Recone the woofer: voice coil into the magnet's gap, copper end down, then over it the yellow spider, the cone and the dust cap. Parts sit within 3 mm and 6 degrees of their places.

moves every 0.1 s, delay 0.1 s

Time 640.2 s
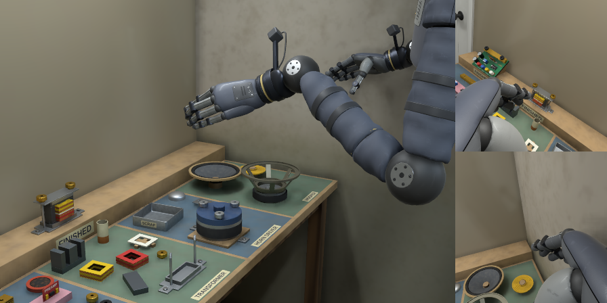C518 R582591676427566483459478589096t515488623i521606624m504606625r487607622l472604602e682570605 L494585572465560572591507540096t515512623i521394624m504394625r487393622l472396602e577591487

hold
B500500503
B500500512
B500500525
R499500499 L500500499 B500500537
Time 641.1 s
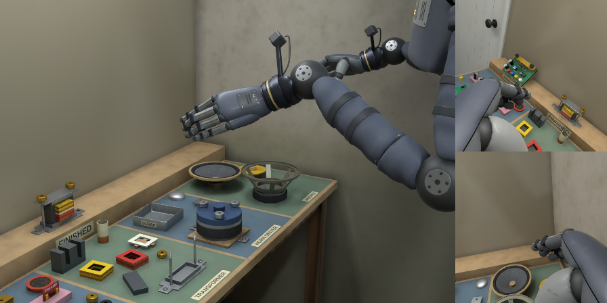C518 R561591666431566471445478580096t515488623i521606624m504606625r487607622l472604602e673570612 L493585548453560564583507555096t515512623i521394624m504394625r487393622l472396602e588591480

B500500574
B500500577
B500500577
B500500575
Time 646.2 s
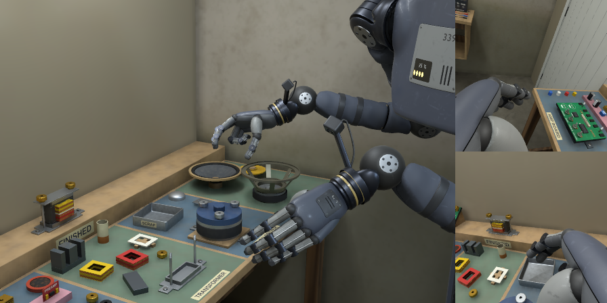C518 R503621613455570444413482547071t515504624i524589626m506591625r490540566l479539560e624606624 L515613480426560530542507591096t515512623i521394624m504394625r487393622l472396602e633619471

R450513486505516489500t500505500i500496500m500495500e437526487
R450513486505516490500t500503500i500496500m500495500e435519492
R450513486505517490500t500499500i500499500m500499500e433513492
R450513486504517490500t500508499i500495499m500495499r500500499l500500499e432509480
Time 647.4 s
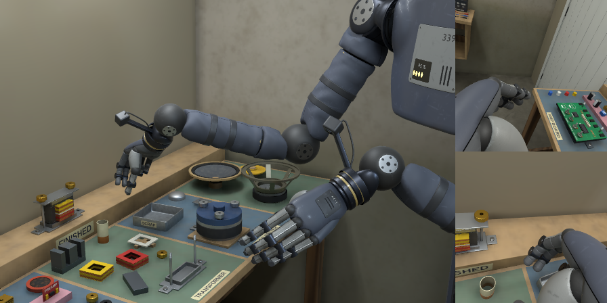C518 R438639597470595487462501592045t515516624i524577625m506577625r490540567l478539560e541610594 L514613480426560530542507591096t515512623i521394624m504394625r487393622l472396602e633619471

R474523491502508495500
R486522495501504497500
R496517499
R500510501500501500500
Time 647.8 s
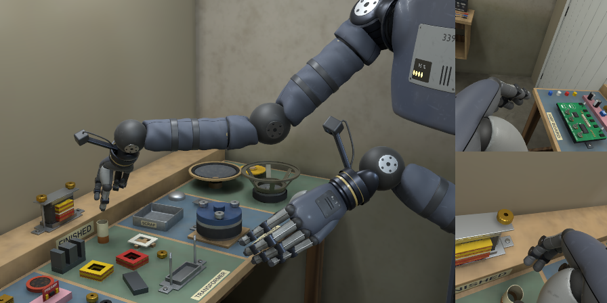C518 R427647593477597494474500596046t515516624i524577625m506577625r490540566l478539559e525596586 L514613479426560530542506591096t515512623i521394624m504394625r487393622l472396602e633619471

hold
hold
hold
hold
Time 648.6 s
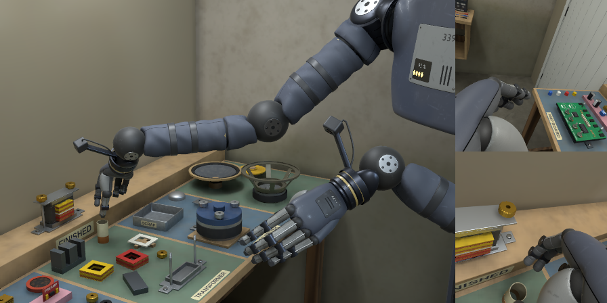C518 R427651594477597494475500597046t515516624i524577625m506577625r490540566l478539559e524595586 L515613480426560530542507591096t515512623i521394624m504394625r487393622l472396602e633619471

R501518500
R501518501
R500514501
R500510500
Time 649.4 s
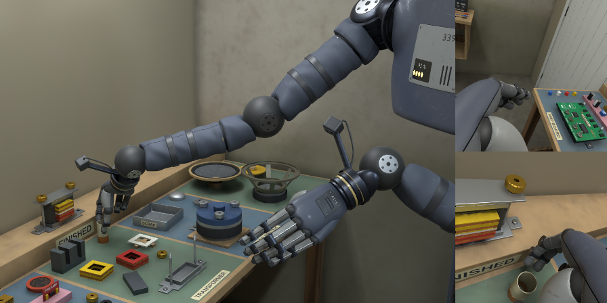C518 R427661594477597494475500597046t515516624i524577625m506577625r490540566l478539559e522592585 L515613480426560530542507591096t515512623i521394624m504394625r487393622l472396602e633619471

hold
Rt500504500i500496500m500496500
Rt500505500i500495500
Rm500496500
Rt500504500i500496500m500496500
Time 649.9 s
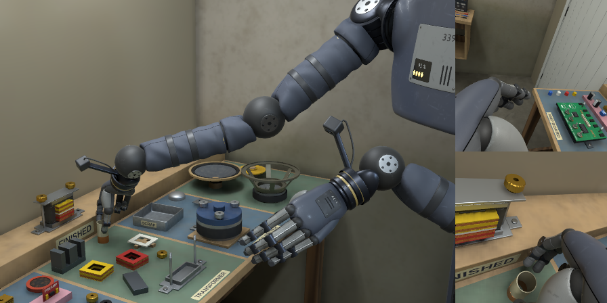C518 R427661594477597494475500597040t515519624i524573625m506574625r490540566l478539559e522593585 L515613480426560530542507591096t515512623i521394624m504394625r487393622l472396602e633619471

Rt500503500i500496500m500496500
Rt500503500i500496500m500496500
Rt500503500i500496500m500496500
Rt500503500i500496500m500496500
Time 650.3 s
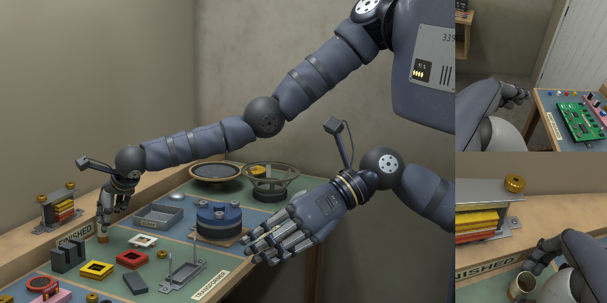C518 R427661594477597494475500597031t515523624i524569625m506569625r490540566l478539559e522593585 L515613480426560530542507591096t515512623i521394624m504394625r487393622l472396602e633619471

Rt500504500i500496500m500496500
Rt500504500i500496500m500496500
Rt500501500i500498500m500496500
Rt500499500i500501500m500496500
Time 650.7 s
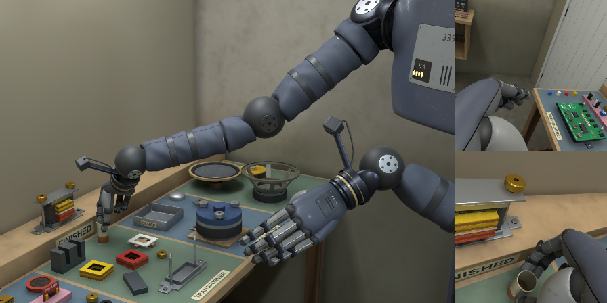C518 R427661594477597494475500597023t515526624i524565626m506564625r490540566l478539559e522593585 L515613480426560530542507591096t515512623i521394624m504394625r487393622l472396602e633619471

Ri500501500m500495500
Rt500504499i499497499m500500499
Rt500510498i499495499m500499499r500500498l501501499
Rt500509498m500500499r500500497l501501497
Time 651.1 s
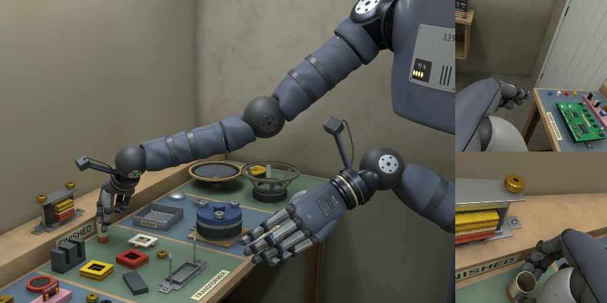C518 R427661594477597494475500597023t515525624i524564625m506561625r490540566l478539559e522593585 L515613480426560530542507591096t515512623i521394624m504394625r487393622l472396602e633619471

R500499500m500498499r500500497
R500495500t501508499i500495499m500497499r500500497l500500498
R500490500t501507499r500500497l500500498
R500484500r500500497l500500498
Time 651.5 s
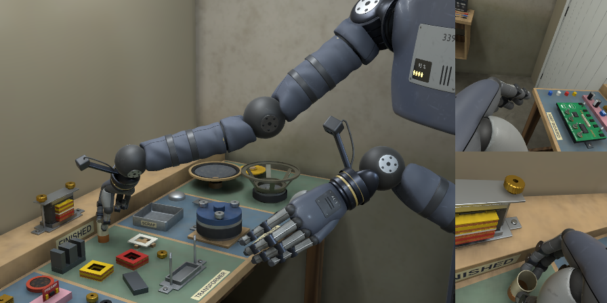C518 R427660594477597494475500597021t515527624i524564626m506563625r490540562l479540556e522593585 L514613480426560530542507591096t515512623i521394624m504394625r487393622l472396602e633619471

R500480500
R501482500r500501497l500501498
R501487500
R500493500
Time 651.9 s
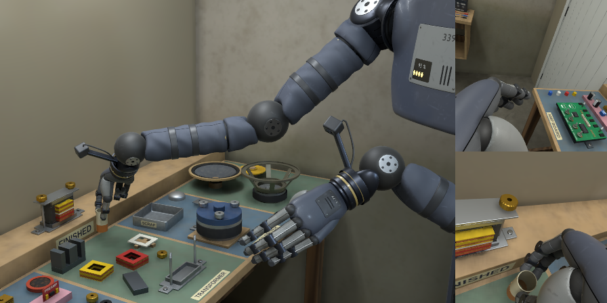C518 R427653594477597494475500597021t515527624i524564626m506562625r490540559l479540554e524596586 L515613480426560530542507591096t515512623i521394624m504394625r487393622l472396602e633619471

Rr499501499l500501498
hold
hold
R500494500t502507499r500501499
R500487500
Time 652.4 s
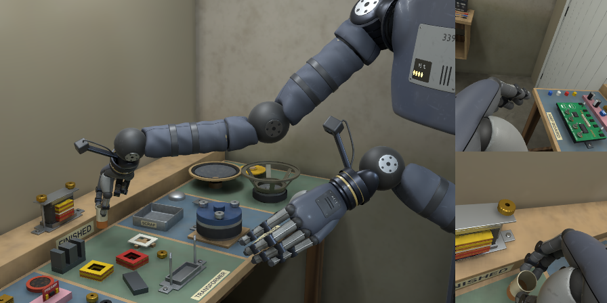C518 R427651594477597494475500597021t515527624i524564626m506562625r490542557l478542551e525596586 L514613480426560530542507591096t515512623i521394624m504394625r487393622l472396602e633619471

R500478500
R502471501500499501500
R512468508499500505500
R525470516497500508500t501509498m500497499
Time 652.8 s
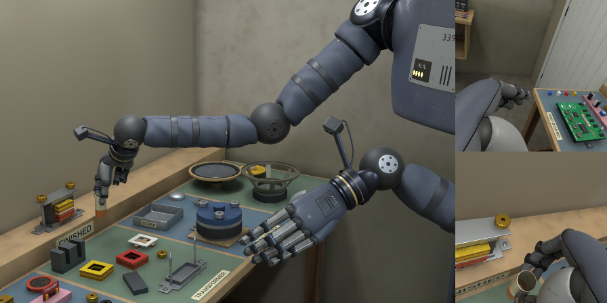C518 R427642594476597494474500597021t516527625i524564626m506562625r490542556l478542551e526597586 L514613480426560530542506591096t515512623i521394624m504394625r487393622l472396602e633619471

R536480524496500512500t501510497i498494498
R543490529496500515500t501511497i498493498m500496499r500501499
R547496531496500517500e563534531
R547497532495500517500m500496498e564524543
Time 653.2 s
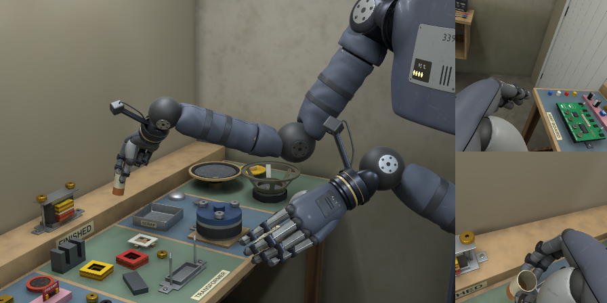C518 R441633603460591489474500597020t516528624i524564626m506562625r490543556l478542551e544612595 L514613480426560530542506591096t515512623i521394624m504394625r487393622l472396602e633619471

R546497532495500517500e565516543
R546496531495500516500e566509534
R546497530496500513500e564502533
R545497530497500511500t501509498i499494498m500497499e561494535
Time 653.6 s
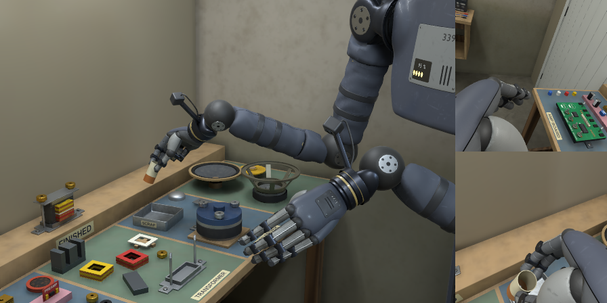C518 R461631616438577483474500597020t516528624i524564626m506562625r490543556l478542551e573620611 L514613480426560530542507591096t515512623i521394624m504394625r487393622l472396602e633619471

R544498530498500507500t500507498m500498499e557489530
R544500531499500503500i499495499m500498500e553486524
R544501530501500499500e548481526
R543501529502500496500e543477526
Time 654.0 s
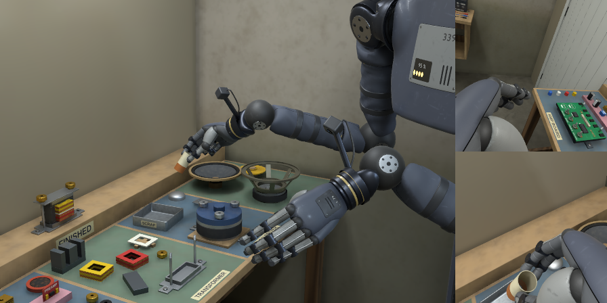C518 R480629629430569481474500596021t515527624i524564625m506562625r490543556l478542551e599616624 L515613480426560530542507591096t515512623i521394624m504394625r487393622l472396602e633619471

R542502529502500492500e537475524
R542503530503500488500e532474523
R542503530504500485500e527473524
R541503529505500484500e523471523
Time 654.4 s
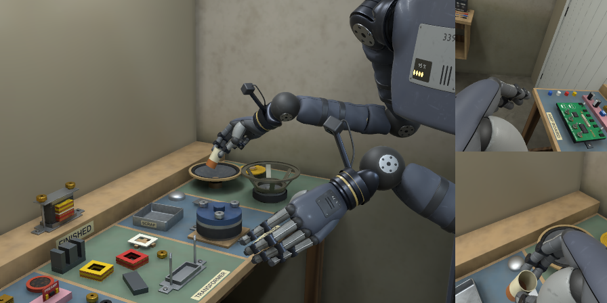C518 R500631642438577483474500596021t515527624i524564626m506562625r490543556l478542551e616605635 L515613480426560530542507591096t515512623i521394624m504394625r487393622l472396602e633619471

R541504529505500483500e521470521
R541504530505501483500e520476512
R541505529505500483500e520483502
R540508527505500484500e518482502
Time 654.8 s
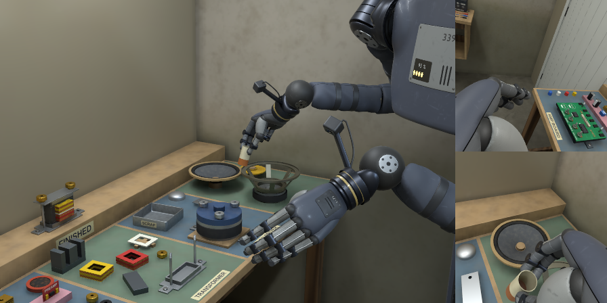C518 R519633655459591489474500597021t515527624i524564626m506562625r490543556l478542551e626593643 L515613480426560530542507591096t515512623i521394624m504394625r487393622l472396602e633619471

R531518522504500487500
R520529515503500491500
R510533508
R503530502
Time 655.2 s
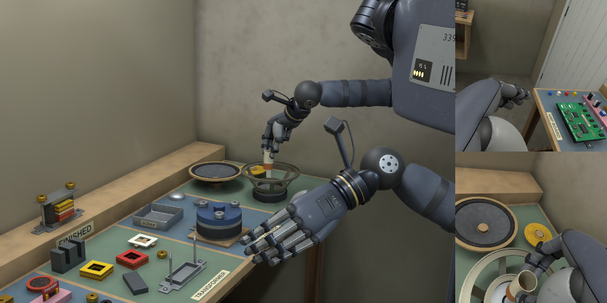C518 R533641665478597494474500596021t515527624i524564626m506562625r490543556l478542551e632588642 L515613480426560530542507591096t515512623i521394624m504394625r487393622l472396602e633619471

R500523499e497505498
R500515499500500500500e496499505
R500508500e497498504
hold
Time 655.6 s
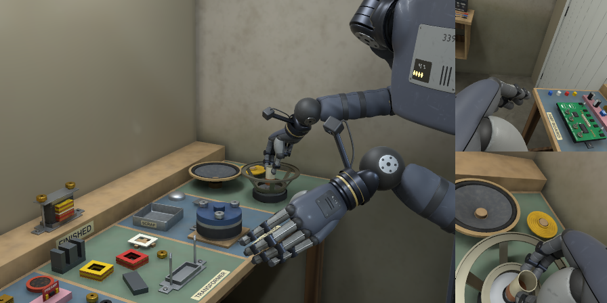C518 R534651665479598495474500596021t515527624i524564626m506562625r490543556l478542551e631590641 L515613479426560530542506591096t515512623i521394624m504394625r487393622l472396602e633619471

hold
hold
hold
hold
R500501499501500499500
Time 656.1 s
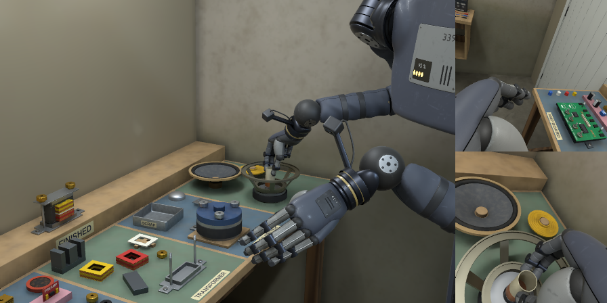C518 R534652665479598495474500596021t515527624i524564626m506562625r490543556l478542551e631590641 L515613480426560530542507591096t515512623i521394624m504394625r487393622l472396602e633619471

R499502498503500498500
R499503498503500499500
R499504499502500500500
R500505499
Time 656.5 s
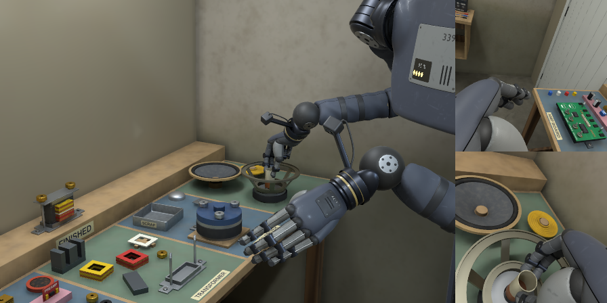C518 R534653665480598498474497596021t515527624i524564626m506562625r490543556l478542551e630591641 L514613480426560530542507591096t515512623i521394624m504394625r487393622l472396602e633619471

R500505500t501506499i499494498m500497498
R500505500
R500505500
R500505500
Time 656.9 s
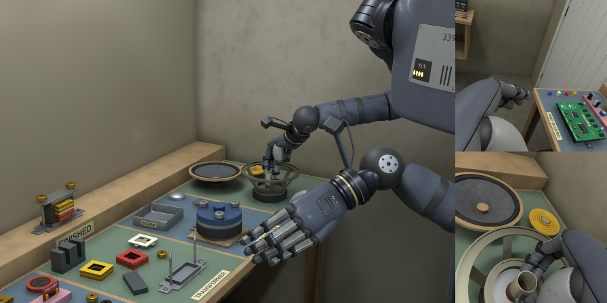C518 R534655664480598498474497596021t515526624i524563625m506562624r490543556l478542551e630592640 L515613480426560530542507591096t515512623i521394624m504394625r487393622l472396602e633619471

R500505500
R500504500
hold
R500501500
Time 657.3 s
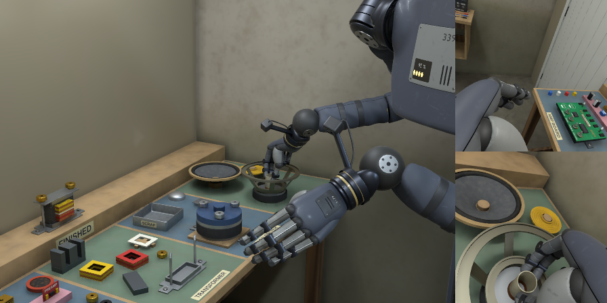C518 R534657665480598498474496596021t515526624i524563625m506561624r490543556l478542551e629593639 L515613480426560530542507591096t515512623i521394624m504394625r487393622l472396602e633619471

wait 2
Rt501504499i500498499m500499500
Rt500501500i500499500m500499500
Rt500499500i500501500m500501500
Rt500497500i500502500m500503500
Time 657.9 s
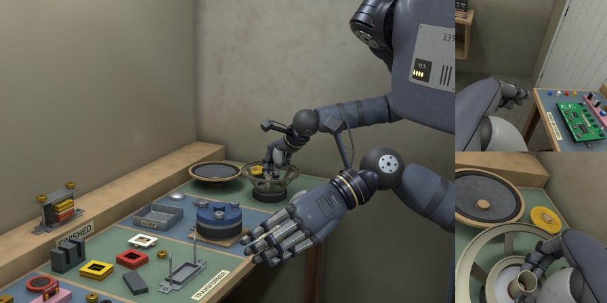C518 R534657665480598498474497596022t515526624i524564625m506562625r490543556l478542551e629593639 L515613480426560530542507591096t515512623i521394624m504394625r487393622l472396602e633619471

Rt500496500i500504500m500504500
Rt500493500i500508500m500509500r500499502l500499501
Ri500509500m500510500r500498504l501498503
Rr500497505l501498505
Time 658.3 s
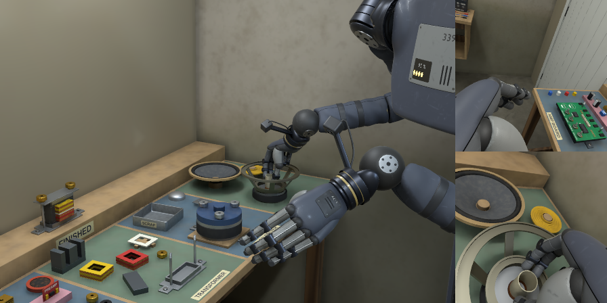C518 R534657665480598498474497596034t515520624i524570625m506569625r490542557l478541552e629593639 L515613480426560530542507591096t515512623i521394624m504394625r487393622l472396602e633619471

Rt500499500m500504501r500499506
hold
R500497500i500501500r500500504l500500502
R500493500r500500502
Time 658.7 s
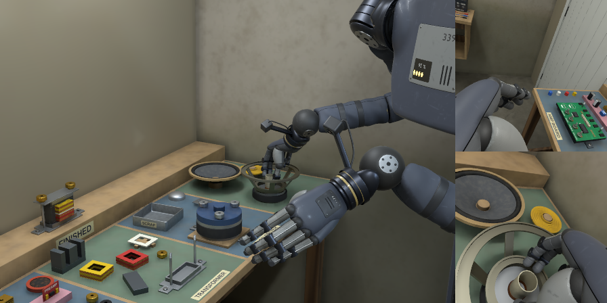C518 R534657664480598498474497596042t515518624i524575625m506575625r490541563l479539556e629593639 L515613480426560530542507591096t515512623i521394624m504394625r487393622l472396602e633619471

R500487500r500500502l500500502
R500480501e501492508
R500475501l500500502e502489511
R500472500e502491507
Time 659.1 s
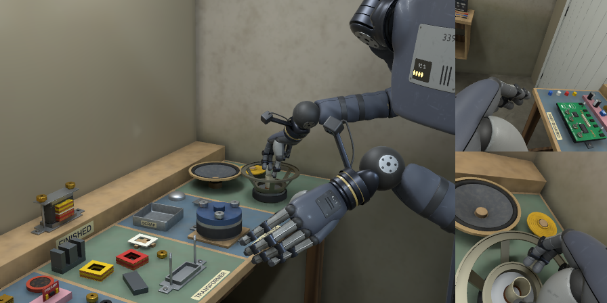C518 R534650665480598498474496596042t515518624i524575625m506575626r490541566l478539558e630591641 L515613480426560530542507591096t515512623i521394624m504394625r487393622l472396602e633619471

R500473499e502498499
R500480499e502503495
R500489500e501504495
R500495500
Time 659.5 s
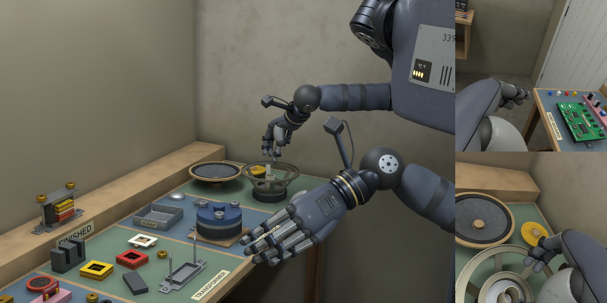C518 R534640664480598498474497596042t515518624i524575625m506575626r490541566l478539560e631590641 L515613480426560530542507591096t515512623i521394624m504394625r487393622l472396602e633619471

hold
hold
hold
Rt500498501i499504501m500497498
Rt500489502i497513502m499483489
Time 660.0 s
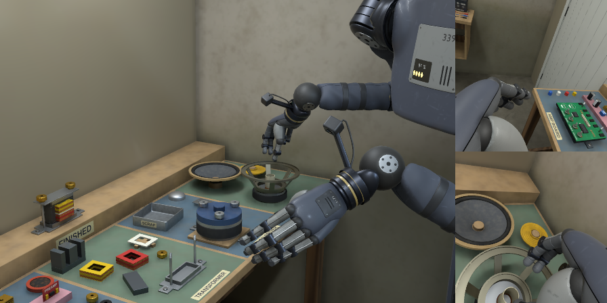C518 R534640665480598498474497596042t515518624i524576625m506575625r490541566l478539560e631590641 L515613480426560530542507591096t515512623i521394624m504394625r487393622l472396602e633619471

Rt500479500i496523500m499472472
Rt500475498i494521498m500476461
Rt500481497i494516497m501487467
hold
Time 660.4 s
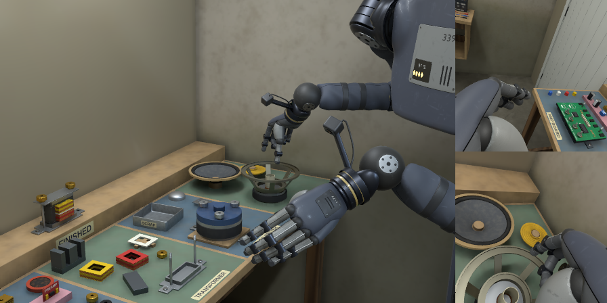C518 R534640665480598498474497596064t515494625i518600625m505545589r490541566l478539560e631590641 L515613480426560530542507591096t515512623i521394624m504394625r487393622l472396602e633619471

Rm501498493
Rm500500494
R500500501t500502501i499497501
R499500506500500499500t500511501i499489501
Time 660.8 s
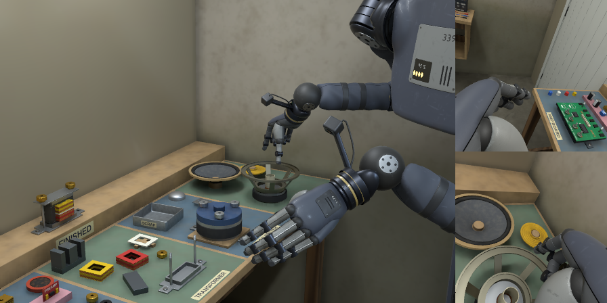C518 R534640665480598498474497596070t515488623i515604624m506543576r490541566l478539560e631590641 L515613480426560530542507591096t515512623i521394624m504394625r487393622l472396602e633619471

R497500512500500498500t500512501i500488501
R494501522500501497500t500512500i500489496e489506504
R491501533501501496500t500507500i500490489e484508505 L500500500
R489502541501500495500i501488483
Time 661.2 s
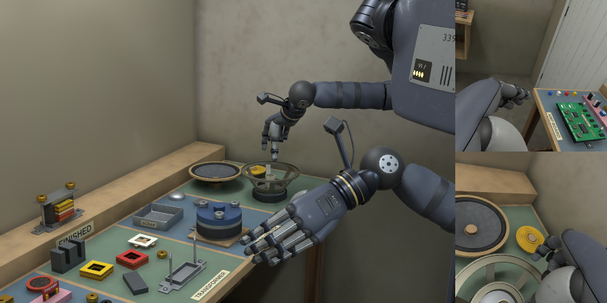C518 R532640672484599498474497597048t515503627i515588623m506544574r490541566l478539560e629591643 L515613480426560530542507591096t515512623i521394624m504394625r487393622l472396602e633619471

R488502547501500494500t500501497i501490487
R487501550500500494500t501506493i501497493e473502517
R487502551500500495500t501512484i500498498e471503515
R488505549501501495500t500510484e471497518
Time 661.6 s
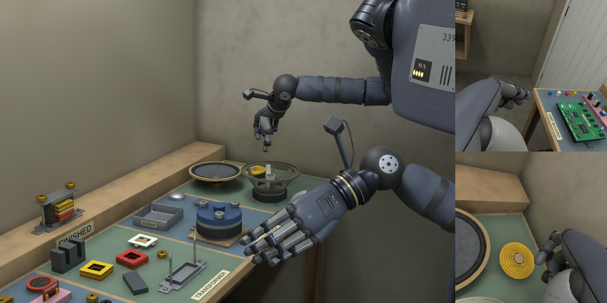C518 R527641693492600498474500597037t516508620i516577608m506544574r490541566l478539560e618591650 L515613480426560530542507591096t515512623i521394624m504394625r487393622l472396602e633619471

R488510547502501494500t500506493
R491523536501500496500t499499504i500496499m500500499r500500499l501500499
R495535522501500497500t500502498i500499500m501500500r500499500l501500500
R498539510t500501497i500499500m501500500
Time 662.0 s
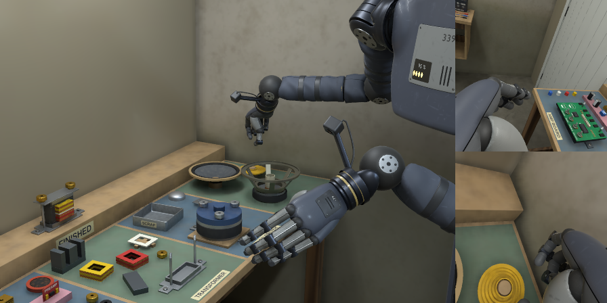C518 R523649711499600499474501597028t516516612i516574607m506544574r490540566l479539559e606590657 L515613480426560530542507591096t515512623i521394624m504394625r487393622l472396602e633619471

R499536502t500499496i500502500m500500501r500500501
R501528499t500498500i500501500
R501518499t501501499i500501500
R500509499
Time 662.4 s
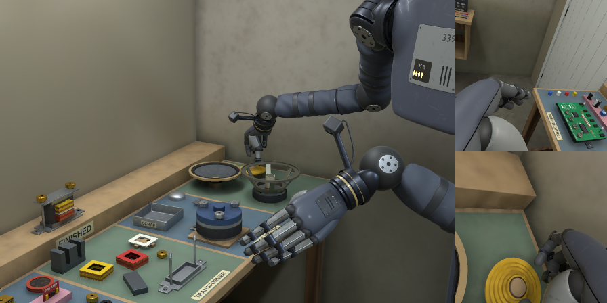C518 R523662713501600500474500597028t516516608i516575607m506544575r490540566l479539560e600595654 L515613479426560530542507591096t515512623i521394624m504394625r487393622l472396602e633619471

Rt500502499
R500500500
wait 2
R500504500e500498501
R500508500
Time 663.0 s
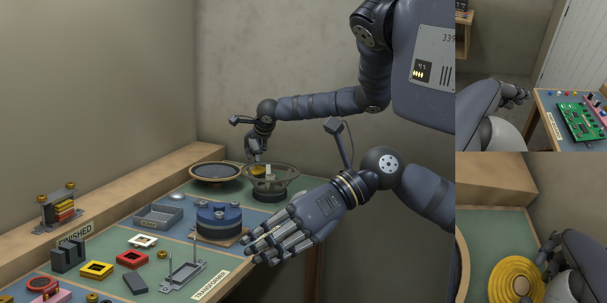C518 R523664712500600500474500597026t516518607i516575607m506544575r490540566l479539560e600596654 L515613480426560530542507591096t515512623i521394624m504394625r487393622l472396602e633619471

R501511500
R500512499
R500510499
R500507500
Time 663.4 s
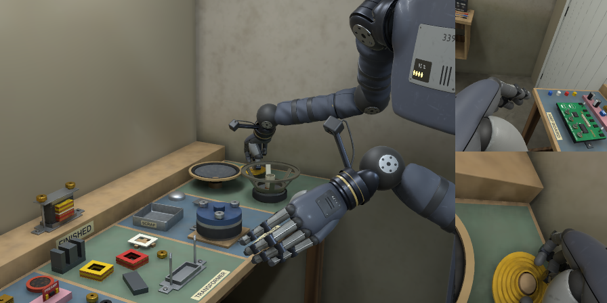C518 R523668712500600500474500597026t516518607i516575607m506544575r490540566l479539560e598596653 L515613480426560530542507591096t515512623i521394624m504394625r487393622l472396602e633619471

hold
R501502500
Rt500504500i500496501
Rt501505500
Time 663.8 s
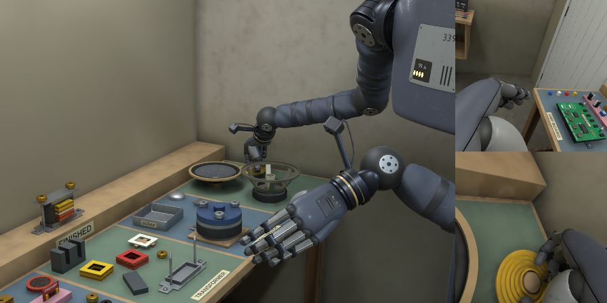C518 R523670712500600500474500597026t516518606i516575607m506544575r490540566l479539560e598597653 L515613479426560530542506591096t515512623i521394624m504394625r487393622l472396602e633619471

Ri501496501
Ri501495500
Rt500496500i501495500
Ri500496500
